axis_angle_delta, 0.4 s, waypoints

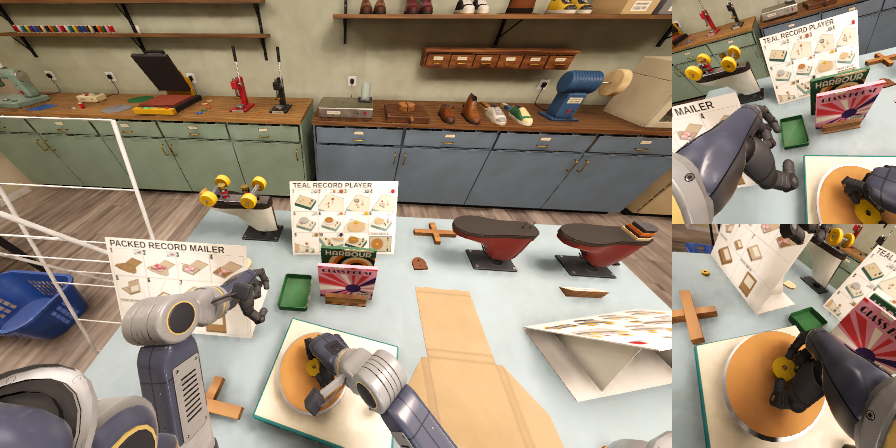R 266 72 104, -16 26 -95, 83 56 2, 19, tips 18 23 107, 17 69 108, 6 44 64, -10 43 57, -21 42 52. L 364 192 237, 8 -40 -91, -98 -20 0, 29, tips 16 -16 107, 16 -77 107, 7 -44 74, -10 -41 66, -21 -39 60. Base. Camera 114 7 737, 73 6 -69, 8 -100 0

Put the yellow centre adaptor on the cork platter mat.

right position: 0.0 0.0 -0.7; rotation: 0.14 -0.99 0.01 0.1; gripper: 0.4; thumb: 0.0 0.3 -0.1; index: 0.1 -0.5 -0.1; middle: 0.0 0.0 -0.1; ring: 0.0 0.0 0.0; little: 0.0 0.0 0.0
left position: 0.0 0.0 0.0; gripper: 3.0; thumb: 0.0 0.0 0.0; index: 0.0 0.1 0.0; middle: 0.0 0.0 0.0; ring: 0.0 0.0 0.0; little: 0.0 0.0 0.0
base: 0.0 0.0 0.0
